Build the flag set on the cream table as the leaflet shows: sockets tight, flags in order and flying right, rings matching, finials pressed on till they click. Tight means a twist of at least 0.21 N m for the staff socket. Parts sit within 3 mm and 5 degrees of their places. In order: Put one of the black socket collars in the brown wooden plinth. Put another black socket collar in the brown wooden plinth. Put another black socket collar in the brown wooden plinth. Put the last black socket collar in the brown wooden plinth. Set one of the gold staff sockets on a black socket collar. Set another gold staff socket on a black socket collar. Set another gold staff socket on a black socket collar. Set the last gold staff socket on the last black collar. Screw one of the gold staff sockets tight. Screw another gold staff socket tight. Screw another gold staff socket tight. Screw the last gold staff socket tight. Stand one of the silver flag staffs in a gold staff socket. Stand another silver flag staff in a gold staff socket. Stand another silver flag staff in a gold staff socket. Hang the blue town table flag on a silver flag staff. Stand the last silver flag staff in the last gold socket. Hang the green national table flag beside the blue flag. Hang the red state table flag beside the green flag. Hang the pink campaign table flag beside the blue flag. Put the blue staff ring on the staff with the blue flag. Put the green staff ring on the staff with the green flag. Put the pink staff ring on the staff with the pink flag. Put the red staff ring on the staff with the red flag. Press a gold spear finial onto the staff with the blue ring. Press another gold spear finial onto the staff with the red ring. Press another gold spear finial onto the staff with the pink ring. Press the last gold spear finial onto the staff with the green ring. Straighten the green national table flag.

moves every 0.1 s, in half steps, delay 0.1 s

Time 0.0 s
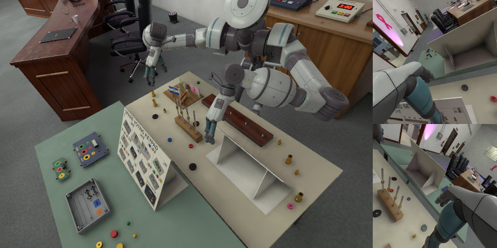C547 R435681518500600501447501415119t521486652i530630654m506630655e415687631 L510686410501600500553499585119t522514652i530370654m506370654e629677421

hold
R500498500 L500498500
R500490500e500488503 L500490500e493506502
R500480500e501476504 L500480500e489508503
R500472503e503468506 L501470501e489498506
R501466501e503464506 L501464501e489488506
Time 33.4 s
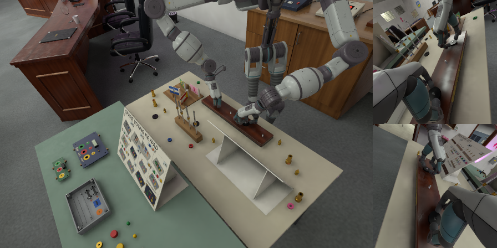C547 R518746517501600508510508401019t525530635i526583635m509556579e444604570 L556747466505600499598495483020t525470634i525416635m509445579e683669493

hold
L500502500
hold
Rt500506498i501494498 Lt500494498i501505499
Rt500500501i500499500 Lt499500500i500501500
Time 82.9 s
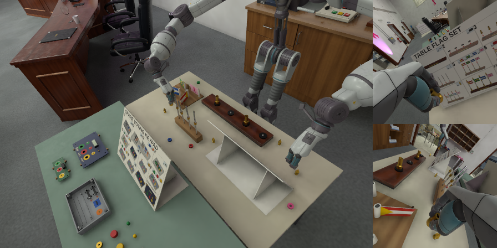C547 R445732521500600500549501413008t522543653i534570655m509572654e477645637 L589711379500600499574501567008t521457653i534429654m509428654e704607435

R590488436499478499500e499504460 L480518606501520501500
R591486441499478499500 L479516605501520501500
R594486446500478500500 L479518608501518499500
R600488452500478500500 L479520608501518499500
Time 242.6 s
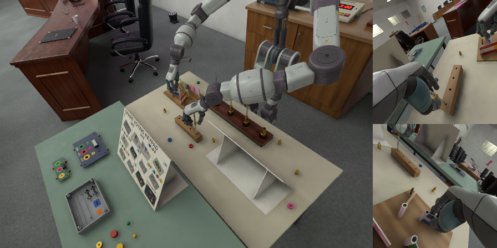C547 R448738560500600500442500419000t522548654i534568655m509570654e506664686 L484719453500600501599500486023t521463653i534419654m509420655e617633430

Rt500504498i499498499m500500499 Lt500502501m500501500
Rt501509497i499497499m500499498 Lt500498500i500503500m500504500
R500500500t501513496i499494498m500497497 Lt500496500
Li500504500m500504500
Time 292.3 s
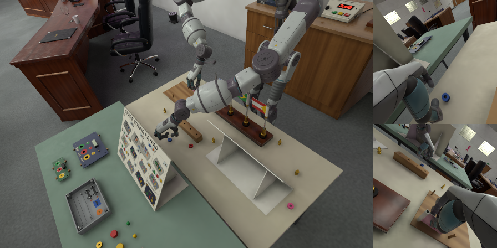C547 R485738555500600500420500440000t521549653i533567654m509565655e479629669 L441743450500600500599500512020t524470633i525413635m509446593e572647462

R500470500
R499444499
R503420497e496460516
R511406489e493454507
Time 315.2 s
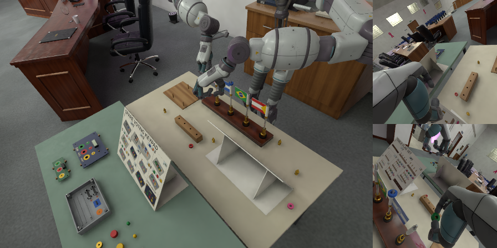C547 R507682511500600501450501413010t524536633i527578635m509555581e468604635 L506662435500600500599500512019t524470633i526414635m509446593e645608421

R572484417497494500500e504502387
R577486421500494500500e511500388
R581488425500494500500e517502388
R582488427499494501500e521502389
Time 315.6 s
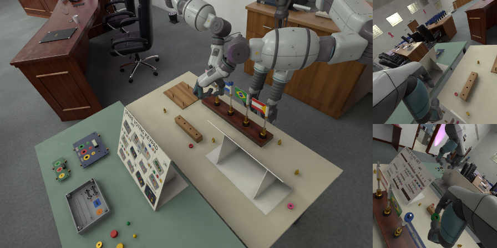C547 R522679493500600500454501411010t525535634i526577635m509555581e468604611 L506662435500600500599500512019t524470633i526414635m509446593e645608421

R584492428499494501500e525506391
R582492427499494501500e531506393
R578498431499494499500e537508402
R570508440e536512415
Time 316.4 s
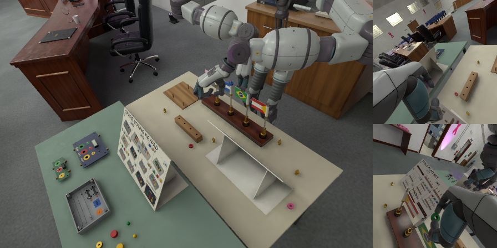C547 R551679468500600501460501408010t525535634i526577635m509555581e480607573 L506662435500600500599500512019t524470633i526414635m509446593e645608421

R499500501
hold
hold
hold
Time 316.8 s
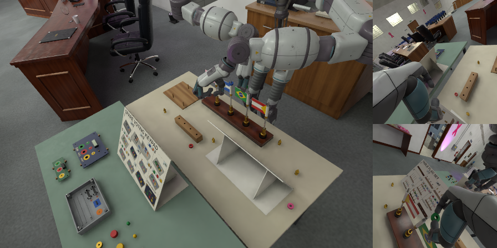C547 R551680468500600500460500408010t525535634i526577635m509555581e480608573 L506662435500600500599500512019t524470633i526414635m509446593e645608421

R513508498499500501500
R525516497499500504500
R525520494
R514518491
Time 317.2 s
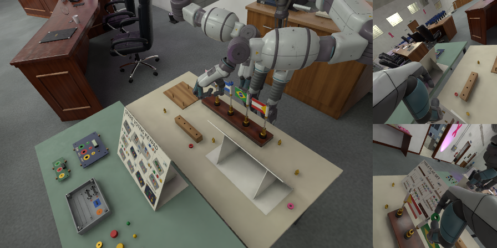C547 R554682468499600499460499408010t525535634i526577635m509555581e481609571 L506662435500600500599500512019t524470633i526414635m509446593e645608421

R501516493499500501500
R497514497
R497512500
R500510500
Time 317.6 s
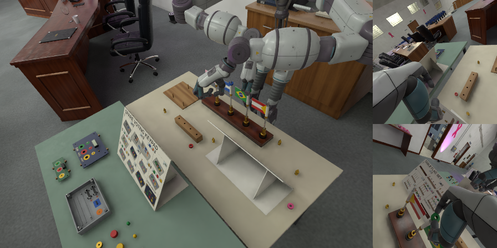C547 R555685466498600499460498408010t525535634i526577635m509555581e482612569 L506662435500600500599500512019t524470633i526414635m509446593e645608421

R501506501
hold
hold
hold
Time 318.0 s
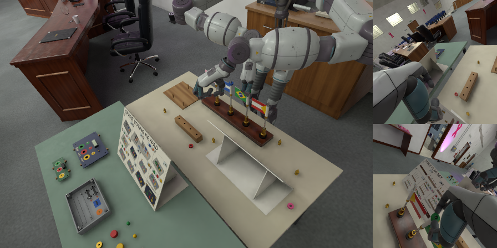C547 R555686466498600499460498408010t525535634i526577635m509555581e482613569 L506662435500600500599500512019t524470633i526414635m509446593e645608421

hold
R501510499e503498497
R501518496
R501520496
R501518499
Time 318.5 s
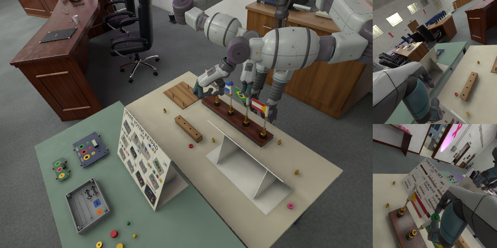C547 R555688466498600498460498408010t525535634i526577635m509555581e483613569 L506662435500600500599500512019t524470633i526414635m509446593e645608421

R500510500
hold
hold
hold
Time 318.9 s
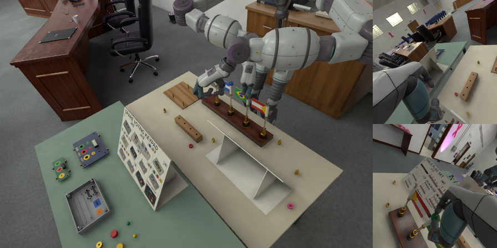C547 R556690466498600499460498408010t525535634i526577635m509555581e483614569 L506662435500600500599500512019t524470633i526414635m509446593e645608421

R500502500i500498499
Rt500501500i500499500
Rt500499500i500501500
hold
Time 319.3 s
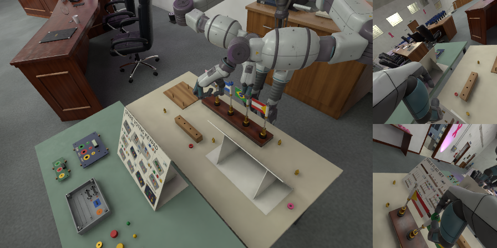C547 R556690466498600499460498408011t525535634i526578635m509555581e483615569 L506662435500600500599500512019t524470633i526414635m509446593e645608421

Rt500499500i500501500
Rt500498500i500501500
Rt500496501i499503500
Rt500495500i499507500m500500503
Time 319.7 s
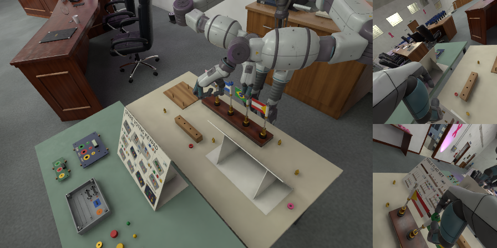C547 R556691466498600499460498408014t525533634i526579635m509555581e483615569 L506662435500600500599500512019t524470633i526414635m509446593e645608421

Rt499498500m500500507
Rm500500508
R500498500m500500507
R500490500m500500505
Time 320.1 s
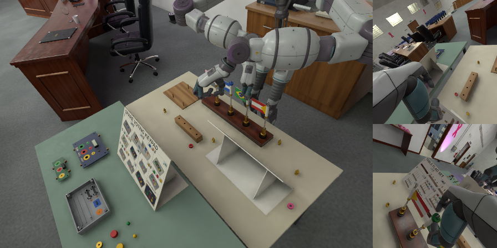C547 R556691466498600499460498408020t524530634i525586635m509554589e483615569 L506662435500600500599500512019t524470633i526414635m509446593e645608421

R500478500
R500458500
R500438500501500499500e494458500
R500428500e494450500
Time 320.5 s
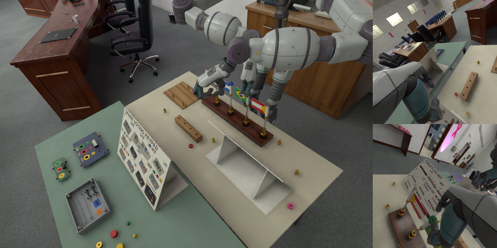C547 R556684466498600498460498408020t524530634i525586635m509554593e483612569 L506662435500600500599500512019t524470633i526414635m509446593e645608421

R500432500503500497500e496454501
R500450500
R500470500
R500488500501500499500
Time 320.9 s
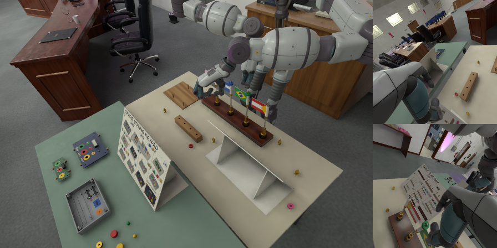C547 R556671466499600499460499408020t524530634i525586635m509554593e482603569 L506662435500600500599500512019t524470633i526414635m509446593e645608421

R500496500
hold
hold
hold
B501503501
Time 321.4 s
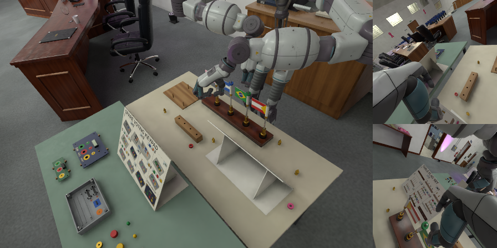C547 R556670466500600500460500408020t524530634i525586635m509554593e482603569 L506662435500600500599500512019t524470633i526414635m509446593e645608421

B503509501
B505515501
B506521501
B508526502
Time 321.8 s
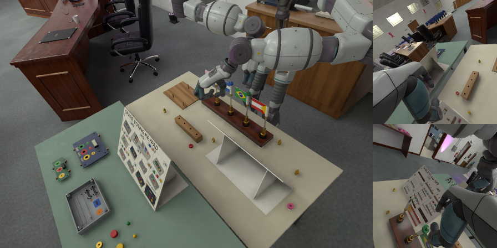C547 R557670462500600500460500408020t524530634i525586635m509554593e483603566 L507662431500600500599500512019t524470633i526414635m509446593e647608418

B509531502
B510534503
B510535503
B511536503
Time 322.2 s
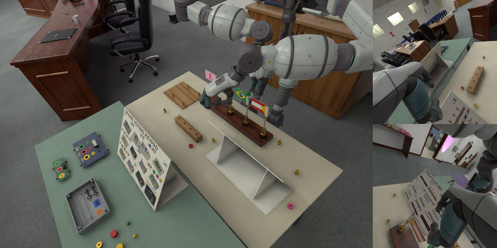C547 R563670448500600500461500408020t524530634i525586635m509554593e487603553 L513662417500600500599500513019t524470633i526414635m509446593e652608406

B511536502
B510534502
B509531502
B508528502
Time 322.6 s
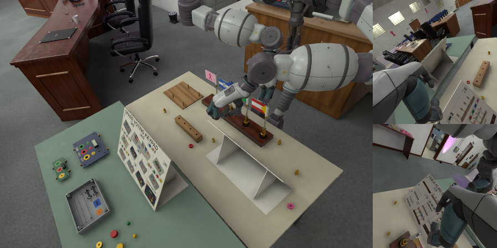C547 R569671433500600500462500408020t524530634i525586635m509554593e493603537 L520662401500600500599500513019t524470633i526414635m509446593e658608391

B507523502
B506518501
B504512501
hold
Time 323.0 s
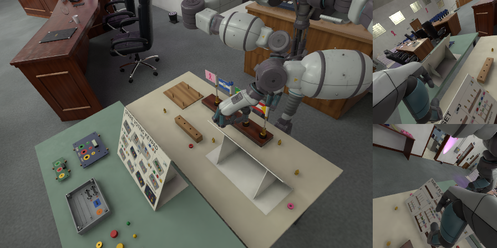C547 R573671423500600500462500407020t524530634i525586635m509554593e496602526 L524662391500600500599500514019t524470633i526414635m509446593e663608381

hold
hold
hold
hold
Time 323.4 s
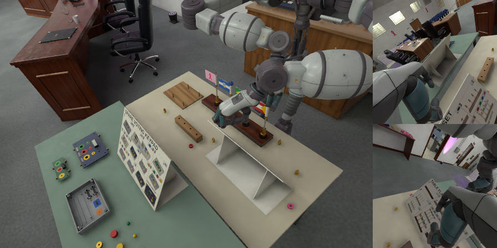C547 R573670423500600500462500407020t524530634i525586635m509554593e497603525 L524662391500600500599500514019t524470633i526414635m509446593e663608380

hold
hold
hold
hold
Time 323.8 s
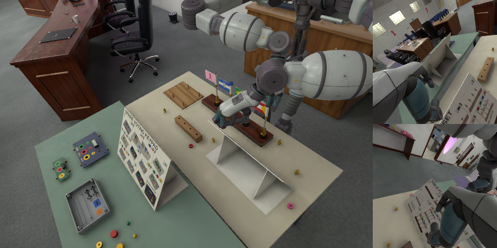C547 R573671423500600500462500407020t524530634i525586635m509554593e497603525 L524662391500600500599500514019t524470633i526414635m509446593e663608380

hold
hold
R492502506500498500500i500501500 Lt500501500i500499500
R479506513500494500500 L501502499
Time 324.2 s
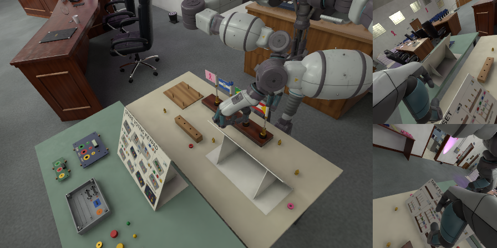C547 R573670423500600500462500407020t524530634i525586635m509554593e497603525 L524662391500600500599500514019t524470633i526414635m509446593e663608380

R459508527500488500500 L513502498500498500500
R443512539500482500500e463498576 L527504498500496500500
R424516549500478500500e456494600 L554506496500492500500
R415518554501474499500e458496615 L576512493500488500500
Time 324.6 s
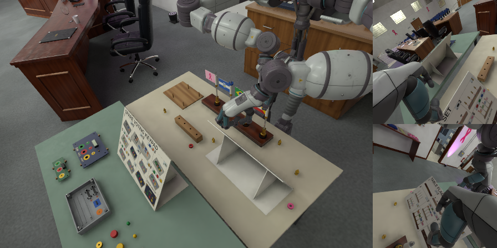C547 R563673429499600500472500404020t524530634i525587635m509554593e491603535 L528663390500600500599500516020t524470633i525413635m509446593e666608380

R407518552501472499500e462494619 L596516484500486500500
R406520551500472497500e469490615 L604518479500484500500
R402522547500472497500 L608522472501482499500
R399520541501470499500 L604520465501482499500
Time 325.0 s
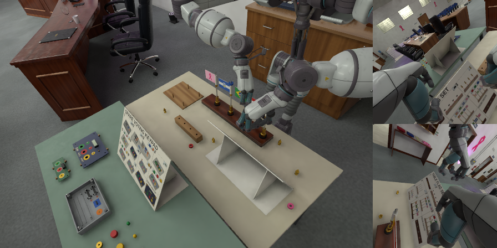C547 R544677440500600500492500400020t524530634i525587635m509554593e483601559 L548666387499600500596501527020t524470633i525413635m509446593e685607382

R396520535501470499500 L598520456501482499500
R396522530501470499500e495482565 L594520446501482499500
R393522521501470499500e496486547 L587522434501482499500
R393520510501470499500e499498530 L575520423500480500500
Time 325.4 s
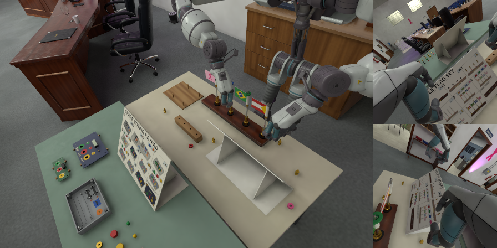C547 R522682448500600500515500401020t524530634i525587635m509554593e481599576 L569670377500600500592500540020t524470633i525413635m509446593e706605387

R395524499501470499500e500520511 L558526411499482499500
R392522487500470500500e501536496 L540528402499484499500
R395526476500472500500e502548475 L528548408501486499500
R401536468501474499500e505556457 L523570419500486500500
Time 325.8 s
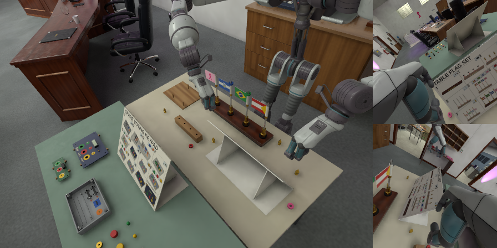C547 R499686447500600500536500407020t524530634i525587635m509554593e481602580 L581676358500600500586500551020t524470633i525413635m509446593e715604391

R410546463500476500500e509558445 L517586433499490501500
R420560467500478503500e513558440 L513596449497492500500
R435578473500482503500e517560439 L511604463499494499500
R446588478500484503500e520562442 L507608473499496501500
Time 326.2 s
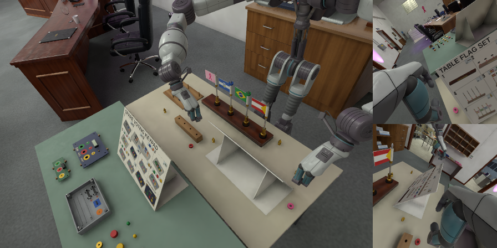C547 R481697440501600500551500414020t524530634i525587635m509554593e483614569 L585695345500600501582499557020t524470633i525413635m509446593e713607390

R457598484500488503500e523562445 L505610480499496501500
R467604488500492503500e525564449 L503612486
R476606490500494503500e528562452 L501612490
R483608492500496503500e530562454 L501612493
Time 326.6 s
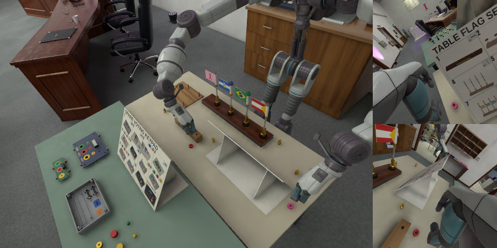C547 R472718437501600500558500418020t524530634i525587635m509554593e488628557 L586718341500600501581499559020t524470633i525413635m509446593e707613388

R489602495500496503500e532558459 L501606496499498501500
R494590497e531550463 L499594499
R499566499e524536473 L499570501
R500544500e515522484 L499546501
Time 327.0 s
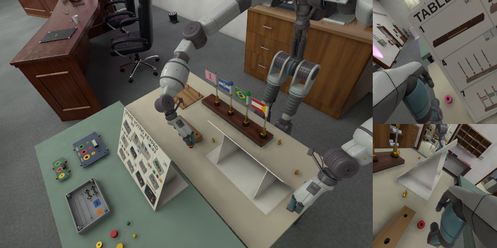C547 R470739436501600500560500420020t524530634i525587635m509554593e495641548 L586739340500600501580500560020t524470633i525413635m509446593e699622387

R500520500 L501522501
R501508501
L499498501
hold
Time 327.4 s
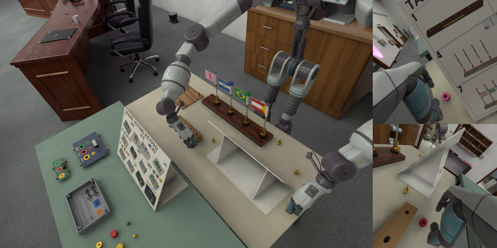C547 R470742436500600500560500420020t524530634i525587635m509554593e497644545 L586743340500600500580500560020t524470633i525413635m509446593e697625387

hold
hold
hold
L499500501
hold
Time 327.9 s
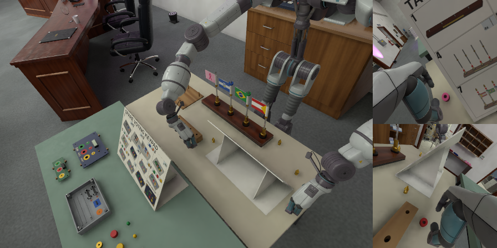C547 R470743436500600500560500420020t524530634i525587635m509554593e497644545 L586743340500600500580500560020t524470633i525413635m509446593e697625387

hold
hold
R504514504 L496514504
R507530510 L493530510
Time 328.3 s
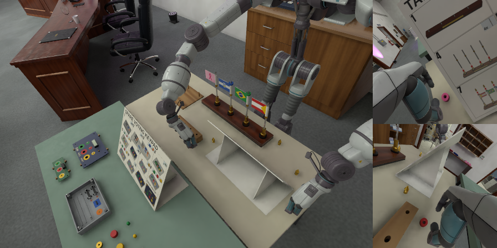C547 R470743436500600500560500420020t524530634i525587635m509554593e497644545 L586743340500600500580500560020t524470633i525413635m509446593e697625387

R512550517499500499500 L488550516
R510554515499500499500 L486554514499500499500
R504544510 L490546510
R503528503 L497530503e486512500
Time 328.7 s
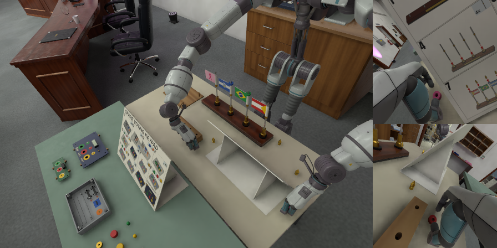C547 R472753439501600500560499420020t524530634i525587635m509554593e499649546 L583753344500600500581500559020t524470633i525413635m509446593e693631388

R500510500 L501512499
R503506500
hold
Rt500502500i500498500 Lt500498500i500502500
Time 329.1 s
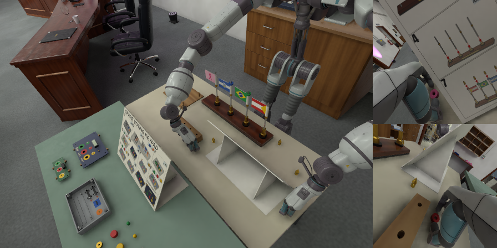C547 R472755439500600500560500420020t524530634i525587635m509554593e501651545 L583756343500600500580500559020t524470633i526413635m509446593e691632388

Rt500505500i500495500 Lt500495500i500505500
L500502500
Ri500495500 Li501505500
Ri500495500 Li501505500
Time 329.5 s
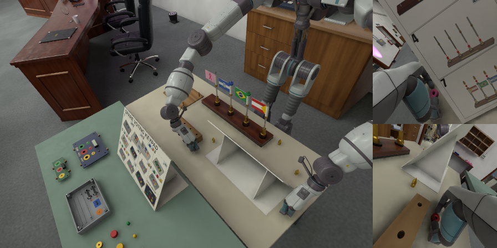C547 R472756439500600500560500420014t524534634i526582635m509554593e501652545 L583756343500600500580500559014t524466633i526418635m509446593e691632388

Rt500501499i501495500 Lt500499500
Rt500502499i501495500 L500500500t500498500i500504500
Rt500503500i500495500 Lt500500499i500501500m500500499
Rt500500499i500499499 Lt500499499i500502499m500500496
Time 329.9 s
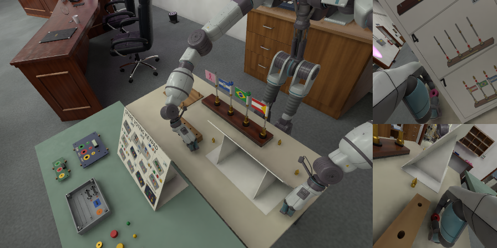C547 R472756439500600500560500420009t524536633i527577636m509554593e501652545 L583756344500600500580500559011t524465633i526422635m509446593e691633388

Rt501502498i501498498m500500496
Lt500496499i500503499m500500496
Rt500504499i500497499m500500496 Lm500500496
Rm500500496 Lm500500496
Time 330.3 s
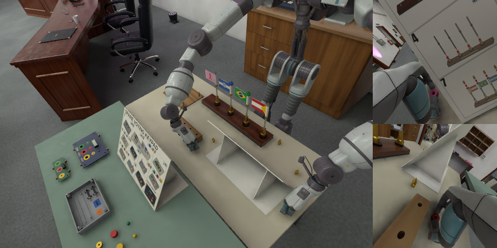C547 R472756439500600500560500420009t525536632i527576635m509555589e501652545 L583756344500600500580500559010t524465633i526423635m509446588e691633388

Ri500496499m500500496 Li501503499m500500496
Rm500500496 Lm500500496
hold
R500496500m500500497
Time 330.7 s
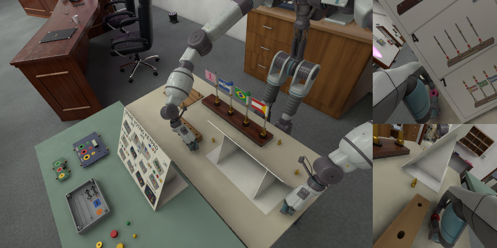C547 R472756439500600500560500420009t524536633i526576635m509555584e501652545 L583756344500600500580500559010t524464633i527422635m509445582e691633388

R500488500
R500478500
R500464503e482474516
R501438504e469456529
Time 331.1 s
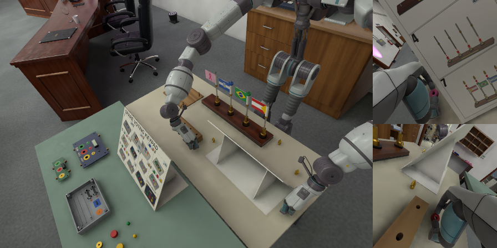C547 R473752439500600500560500420009t524536633i526576635m509555582e499650546 L583756343500600500580500559010t524464633i527423635m509446582e691632388

R503410503500502500500e461444540
R510398507e461440549
R517390511501504499500e463436553
R524388515500506497500e464432557
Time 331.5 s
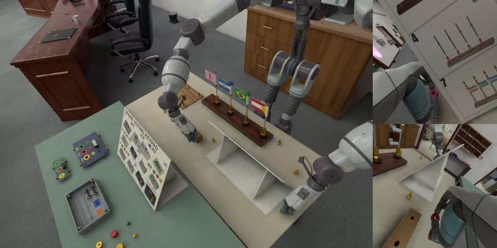C547 R474733440499600500559500419009t524536633i526576635m509555582e492639555 L583756344500600500580500559009t524464633i527423635m509446582e691633388

R533392521500508497500e468432561
R543400528501510499500e471434567
R556406535501512499500e476432571
R568422541500516497500e481436574
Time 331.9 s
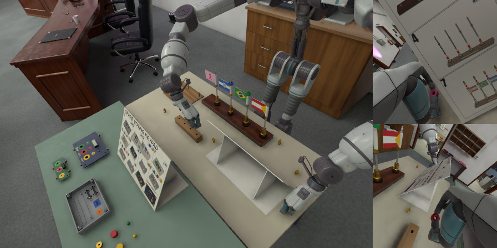C547 R482711445499600500553500415009t524536633i526576635m509555582e485624568 L583756344500600500580500559009t524464633i527423635m509446582e691632388

R580434547500518497500e484436574
R590450551500520497500e490440568
R596462551500522500500
R600462541500524500500
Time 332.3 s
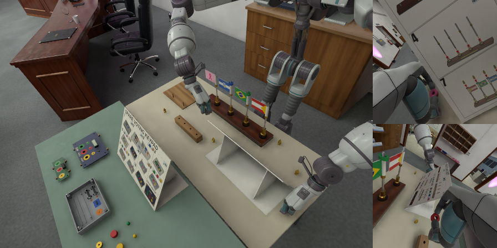C547 R499698455500600500541500409009t524536633i526576635m509555582e481611583 L584756344500600500580500559009t524464633i527423635m509446582e691633388

R604466531500524497500
R606466517500526497500
R608464504501526499500
R609464489501524499500
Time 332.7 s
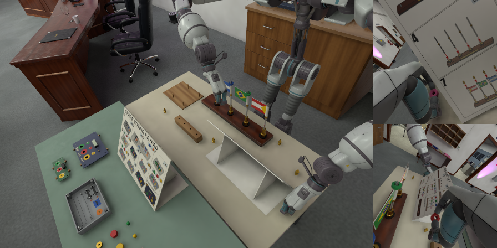C547 R521690461500600499523500403009t524536633i526576635m509555582e481602590 L584756344500600500580500559009t524464633i527423635m509446582e691633388

R607466476500524500500
R603466463500524500500e502516426
R601468453499522499500e506514408
R600470449499522499500e511516394 Lt502498500m500499499
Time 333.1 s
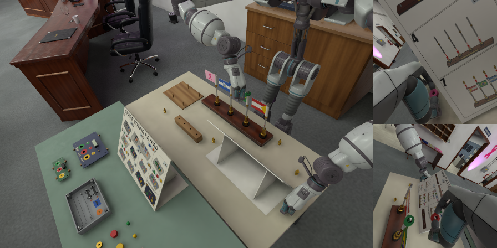C547 R544683455500600500506500400009t524536633i526576635m509555582e481604579 L583756344500600500580500559009t524464633i527423635m509446582e691633388

R600474449500522500500e517518385
R593482451499522501500e524518387
R581492456499518501500
R555504469500512500500
